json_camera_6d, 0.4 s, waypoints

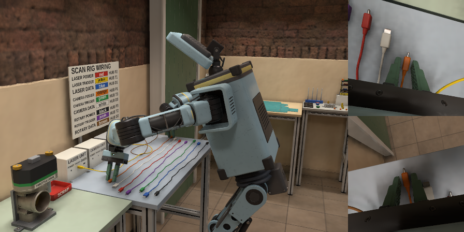R -16 128 2166, 14 79 59, 93 9 -35, 22. L -283 281 1498, -16 97 -18, -93 -9 35, 22. Base. Camera 1454, 1 -97 -23
{"right": {"position": [-0.016, 0.128, 2.166], "rotation": [0.334, -0.600, 0.727, 0.931, 0.091, -0.352], "gripper": 0.022}, "left": {"position": [-0.283, 0.281, 1.498], "rotation": [-0.322, -0.223, -0.920, -0.933, -0.091, 0.348], "gripper": 0.022}, "base": [0.000, 0.000, 0.000]}

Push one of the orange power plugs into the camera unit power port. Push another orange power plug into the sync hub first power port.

{"right": {"position": [-0.016, 0.128, 2.166], "rotation": [0.333, -0.599, 0.728, 0.932, 0.091, -0.352], "gripper": 0.000}, "left": {"position": [-0.283, 0.281, 1.498], "rotation": [-0.317, -0.223, -0.922, -0.935, -0.090, 0.343], "gripper": 0.000}, "base": [0.000, 0.000, 0.000]}
